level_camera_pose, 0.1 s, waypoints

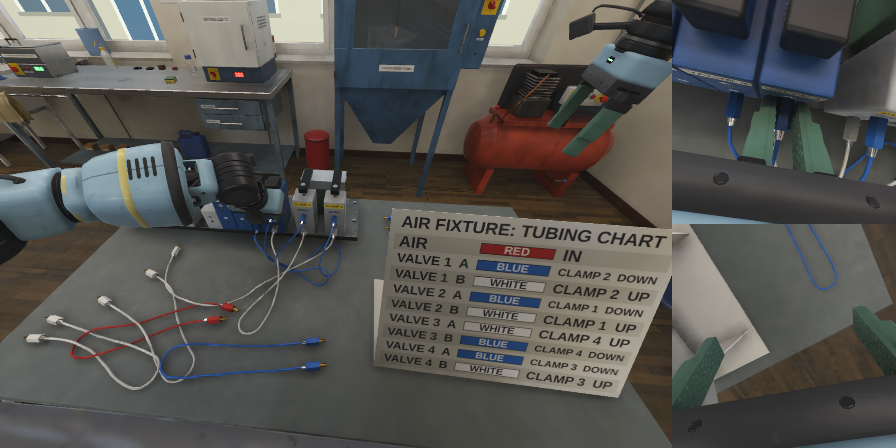R 408 181 419, -16 98 7, 39 0 92, 110. L -167 413 460, 4 86 51, 100 0 -9, 15. Base. Head 5 44. Camera 1371, 0 69 72, 100 0 0
R602545355484598507539500592110 L458603365504586551600500491015 B500500500 E500500

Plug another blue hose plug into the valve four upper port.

L458603365505586551600500491027 B499500500 E505496
